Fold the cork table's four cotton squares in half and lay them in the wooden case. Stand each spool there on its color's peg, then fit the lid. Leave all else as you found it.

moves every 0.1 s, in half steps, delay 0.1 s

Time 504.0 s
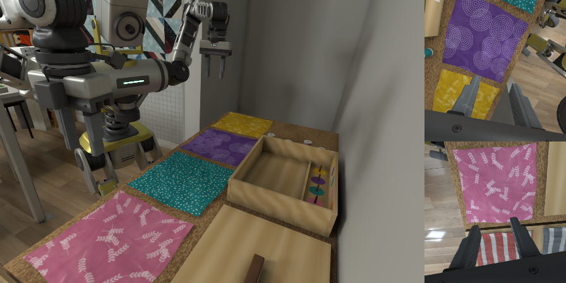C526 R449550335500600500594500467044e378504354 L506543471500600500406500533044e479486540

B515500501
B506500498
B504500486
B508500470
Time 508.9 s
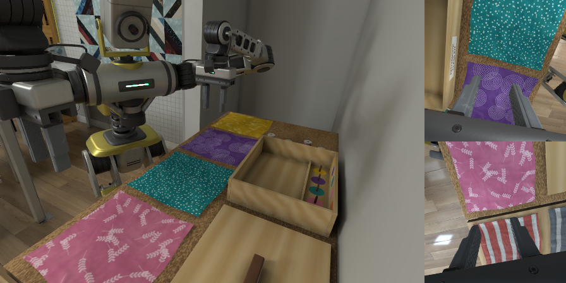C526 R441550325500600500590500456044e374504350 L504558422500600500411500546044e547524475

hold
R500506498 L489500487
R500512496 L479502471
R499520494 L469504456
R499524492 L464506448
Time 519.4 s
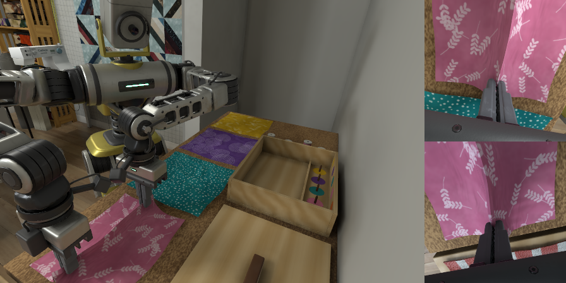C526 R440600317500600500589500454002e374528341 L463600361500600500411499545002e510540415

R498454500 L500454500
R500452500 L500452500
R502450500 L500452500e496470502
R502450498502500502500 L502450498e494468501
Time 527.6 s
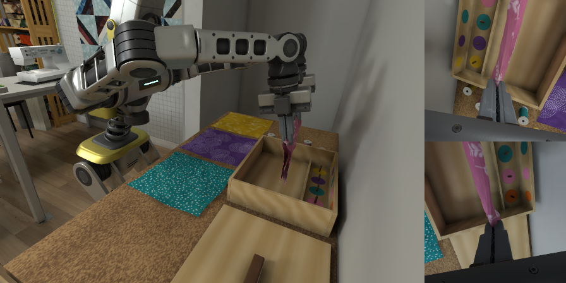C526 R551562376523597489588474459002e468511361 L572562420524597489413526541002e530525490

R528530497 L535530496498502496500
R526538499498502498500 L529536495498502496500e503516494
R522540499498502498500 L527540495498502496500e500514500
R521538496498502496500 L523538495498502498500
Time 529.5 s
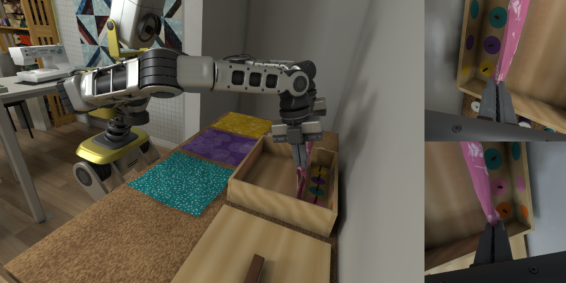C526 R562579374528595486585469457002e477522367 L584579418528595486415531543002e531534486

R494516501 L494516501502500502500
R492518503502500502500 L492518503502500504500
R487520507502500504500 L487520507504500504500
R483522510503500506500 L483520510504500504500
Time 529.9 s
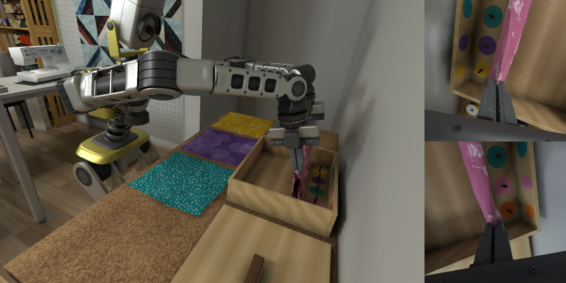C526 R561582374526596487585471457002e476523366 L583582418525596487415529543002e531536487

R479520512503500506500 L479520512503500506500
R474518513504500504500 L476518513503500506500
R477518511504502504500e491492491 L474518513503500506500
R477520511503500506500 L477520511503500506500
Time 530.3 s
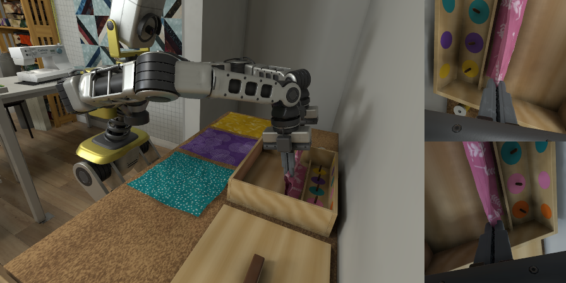C526 R556587377522597489586475456002e475523363 L578586421522597489413524544002e532537489

R479522512501500506500 L479522512501500506500
R479522512503500506500 L479522512501500506500
R479522512503500506500 L479522510503502506500
R479522510503500506500 L479522510503500506500
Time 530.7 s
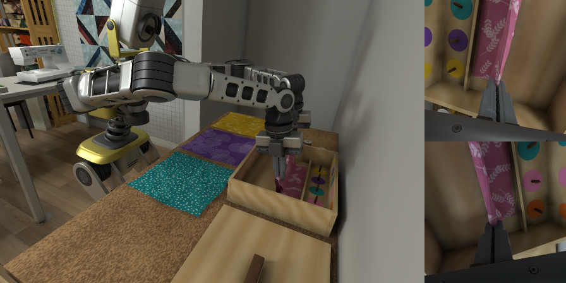C526 R551591380518598491587480455002e474523362 L573591423517598491412519544002e532540493

R479522510503500506500 L479522512504500504500
R479522512503500506500 L481522512504500504500e501502512
R479522512503500506500 L479522510503500506500
R479522510 L479522510503500506500
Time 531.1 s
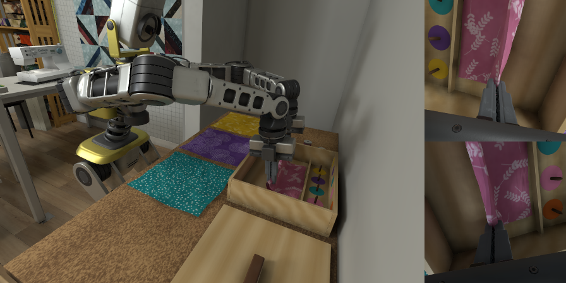C526 R546596382513599493588485455002e474524361 L569596426513599493412515545002e533541495

R479522510502500504500 L479522512503500506500
R479520512503500506500 L479520512504500504500
R479520512503500506500 L479520512502500504500
R479520512502500504500 L479520512502502504500
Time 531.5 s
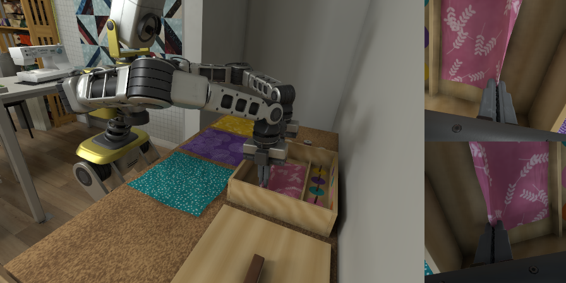C526 R542601384509599495589490455002e473526359 L564600428510599495411511545002e533543497

R483518510502500504500 L483518510502500504500
R485516508 L485514508504500504500
R487512505502500502500 L487512507
R489508505502500502500 L489508505502500502500
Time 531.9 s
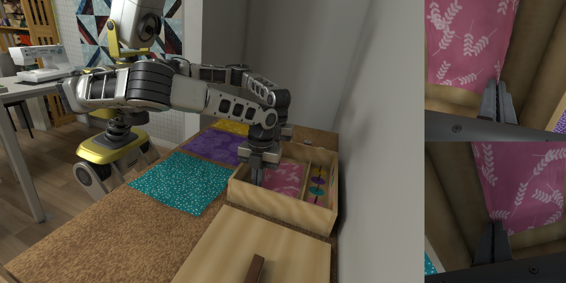C526 R538604386507600496589492455002e473527358 L560604430506600497411507545002e533545500

L496504502500500502500
L498502500
hold
hold
R498500500500500502522 L500500502502500500522
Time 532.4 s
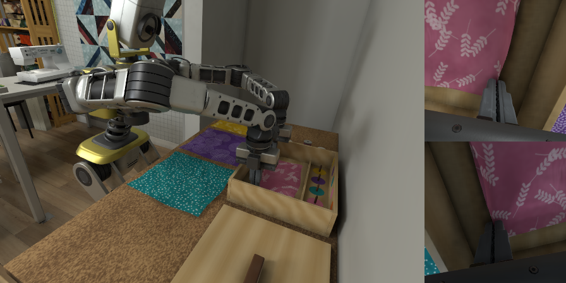C526 R537605387506600497589493455002e473527358 L559605430506600497411506545002e533546500

R496500500502500504500 L498500502502498502500
R496502502502500504500 L496500502
R494500501502500504500 L494500503502500504500
R491500505502500504500 L493500505504500504500
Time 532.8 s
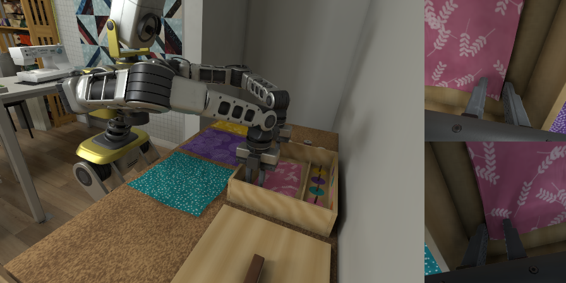C526 R537605387504600498589495455024e473527358 L559605431505600498411505545024e533546500

R491498505504500504500 L491498505504500504500
R491496505 L489496505502500504500
R492492503502500504500 L492492503502500504500
R494488503 L496488502
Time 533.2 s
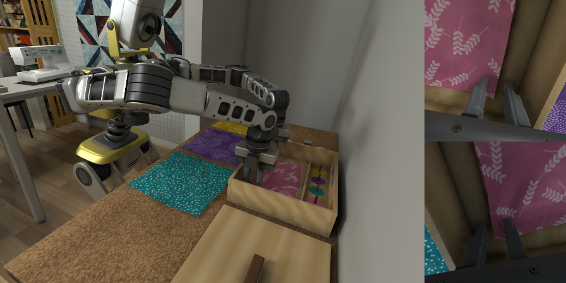C526 R535605388501600500589499455024e473527358 L557605432501600500411501545024e533545500

R498482502 L498482502
R498470500 L498470502
R500456500 L498458500
R500444500 L500444500e498466502
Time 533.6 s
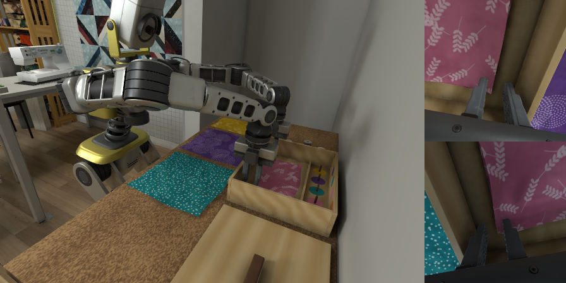C526 R534601388500600500589500455024e472525357 L556601432500600500411500545024e533544500

R500436500e489464505 L500436500
R500438500 L500436500
R500448500 L500448500
R500472500 L500472500
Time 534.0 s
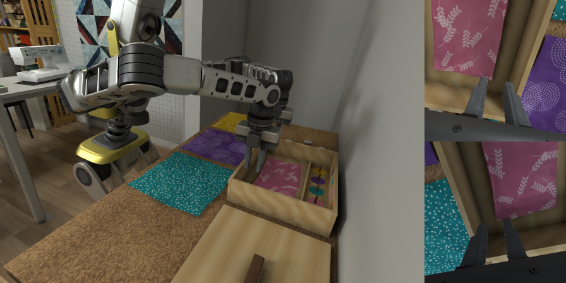C526 R534588388500600500589500455024e470519358 L556587432500600500411500545024e532536500

hold
hold
hold
hold
R490500501500500500503 L490502499500500500503
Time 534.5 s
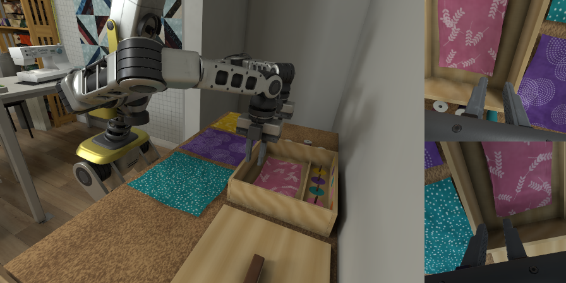C526 R534584388500600500589500455024e469517358 L556584432500600500411500545024e532535500

R480500500500500500504 L480500500500500500504
R472500499 L472500499
R468500498500500500503 L468500498500500500503
R464500498 L464500498
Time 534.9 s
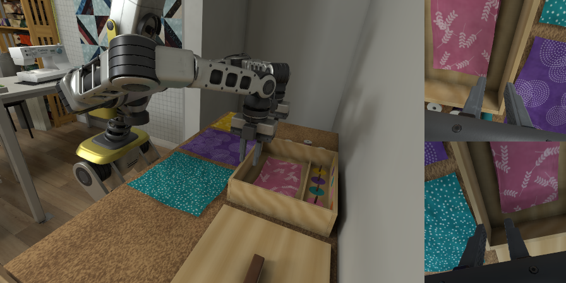C526 R529584388500600500589500455031e467516356 L552584432500600500411500545031e532535501

R460500497500500500503 L460500497500500502503
R456500497 L456500497
R452500497500500500503 L452500497500500500503
R448500496 L448500496
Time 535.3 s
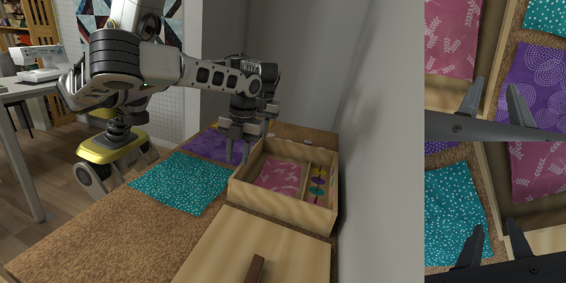C526 R520584387500600500589500455037e461514351 L543584431500600500411500545037e532535502

R444500494 L444500494
R440500493 L440502493
R434502493502500500504e453490472 L434502493500502500504
R429506490 L429506490
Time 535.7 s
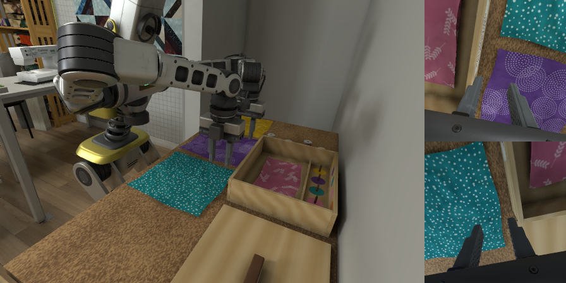C526 R508584386501600500589499455041e453513345 L530584430500600500411500545041e532535502

R423510487 L425510485
R421516485 L423518483e499500474
R423522485500502502503 L423522485500500502503e498502468
R429526486 L429524486e498504468
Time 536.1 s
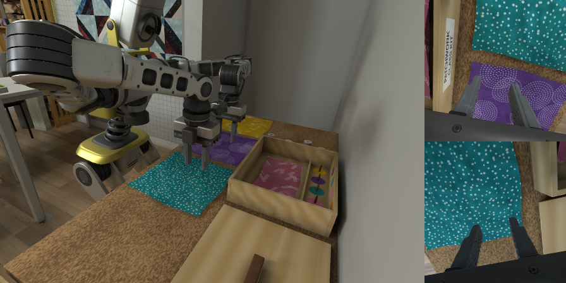C526 R491587383501600501589499455044e440513338 L514587427501600500411501546044e532535498

R437528487 L437528487500502500500
R447530490 L449530490500502500500
R457530493 L459530491
R468530494 L470530495
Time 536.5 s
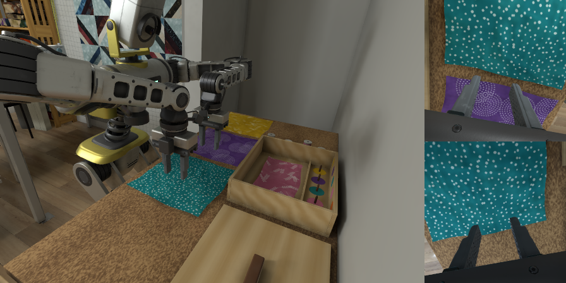C526 R478593381500600501589500454044e429517333 L501593424500600500411500546044e532536490

R476532495e489530489 L476530495
R482534498e495532489 L482534498
R486536498e497534490 L486536498
R490536499e499534490 L490536499
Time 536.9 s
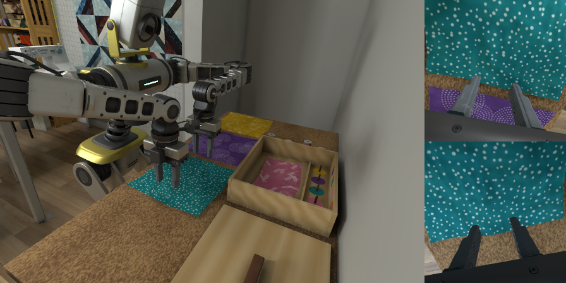C526 R473600380500600500589500454044e426523330 L496600424500600500411500546044e531540487

R492534499e503528494 L492536499
R494532499 L494532499
R496526500 L496526500
R498514500 L498514500
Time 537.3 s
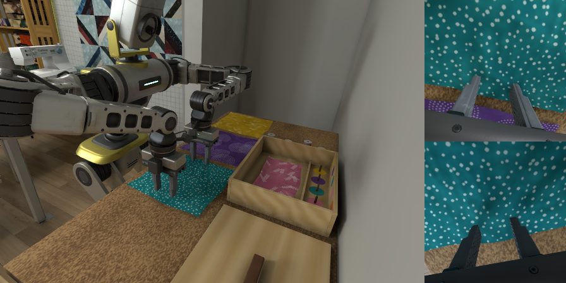C526 R472607380500600500589500454044e427529328 L495607423500600500411500546044e531544485

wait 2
R500500500
L500500500
R500502500 L500502500
L500504500
R500502500 L500506500
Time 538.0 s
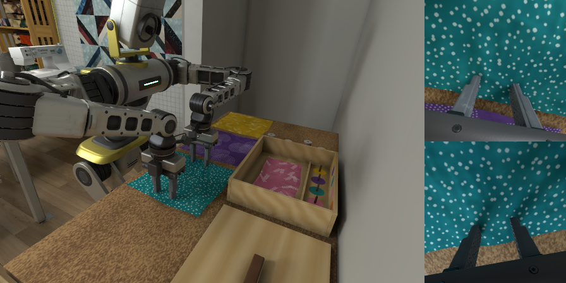C526 R472609380500600500589500454044e427530328 L494609423500600500411500546044e531545485

R500502500 L500506500
R500504500 L500506500
hold
hold
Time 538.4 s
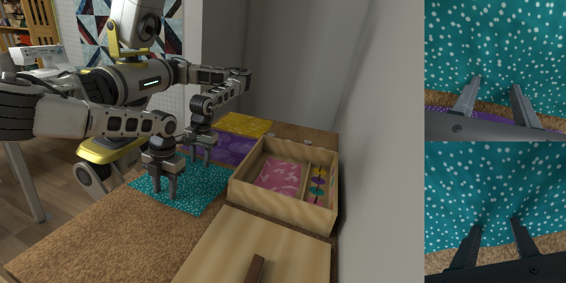C526 R472609380500600500589500454044e427530328 L494610423500600500411500546044e531546485

R500502500 L500504500
hold
R500502500500500500495 L500504500500500500494
R500502500
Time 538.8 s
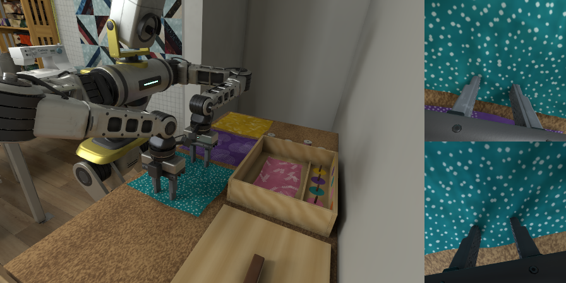C526 R472610380500600500589500454043e427530328 L494610423500600500411500546044e531546485

R500504500
hold
hold
hold
R500504500
hold
hold
hold
hold
hold
hold
hold
hold
hold
hold
hold
R500502500
hold
R500504500 L500506500
hold
L500504500
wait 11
L500506500
hold
L500504500
hold
hold
hold
hold
hold
hold
hold
hold
L500506500
hold
L500504500
hold
hold
R500504500500500500494 L500504500500500500494
hold
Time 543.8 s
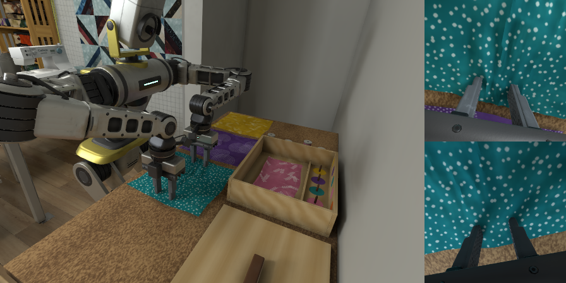C526 R472610380500600500589500454039e427530328 L494610423500600500411500546038e531546485

hold
hold
R500504500500500500494 L500506500500500500495
L500504500
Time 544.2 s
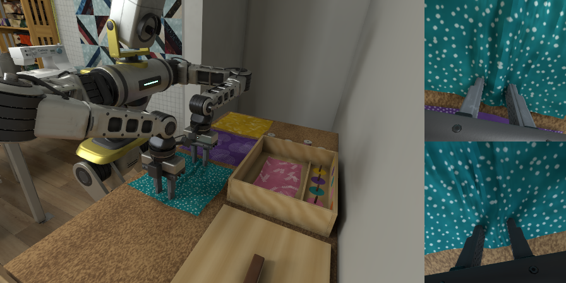C526 R472610380500600500589500454033e427530328 L494610423500600500411500546032e531546485

R500504500500500500494 L500504500500500500494
hold
R500506500500500500494 L500504500500500500494
R500504498
